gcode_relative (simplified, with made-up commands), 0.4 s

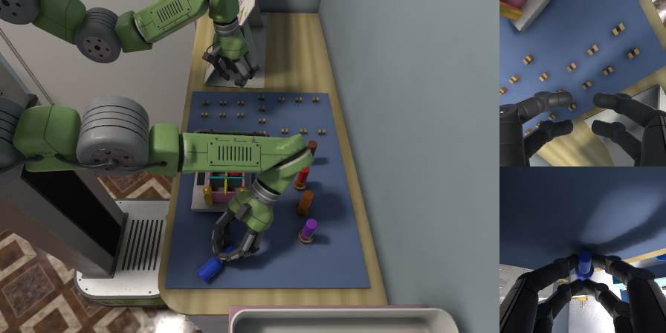R 444 -247 920, -50 -50 -71, 71 -71 0, 11, tips 18 -10 146, 18 16 146, -18 5 147, -18 -6 147. L 463 215 999, 14 0 -99, -76 64 -11, 21, tips 18 18 130, 18 -19 131, -18 -19 131, -18 19 131. Base. Camera 480 -461 1570, 2 55 -83, 100 -1 2

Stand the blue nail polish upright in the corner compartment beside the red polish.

T1 G91 G1 X0.3 Y0.3 Z4.2 A0.0 B0.0 C0.0 S0.0
T2 G91 G1 X0.0 Y0.0 Z0.0 A0.0 B0.0 C0.0 S21.4
